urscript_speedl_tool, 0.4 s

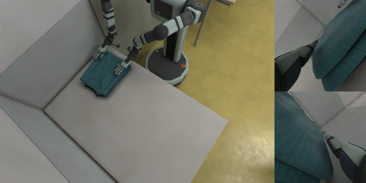R -410 1109 760, -27 93 -24, -72 -36 -59, 24, tips 47 87 62, 22 121 82, 4 126 89, -14 120 84. L -233 1113 626, -26 94 -23, 70 34 62, 26, tips 46 -87 63, 23 -122 80, 4 -129 86, -15 -122 82. Base. Camera 1154, -10 93 36, 99 11 0

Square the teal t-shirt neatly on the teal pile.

speedl(in_tool([-0.001, -0.001, 0.006, 0.00, 0.00, 0.00]), a=5) # right
rq_move(180) # right
set_thumb([0.000, 0.000, 0.000]) # right
set_index([0.000, 0.000, 0.000]) # right
set_middle([0.000, 0.000, 0.000]) # right
set_ring([0.000, 0.000, 0.000]) # right
speedl(in_tool([0.001, 0.002, 0.004, 0.01, 0.00, 0.00]), a=5) # left
rq_move(174) # left
set_thumb([0.000, 0.000, 0.000]) # left
set_index([0.000, 0.000, 0.000]) # left
set_middle([0.000, 0.000, 0.000]) # left
set_ring([0.000, 0.000, 0.000]) # left
set_base([0.000, 0.000, 0.000])
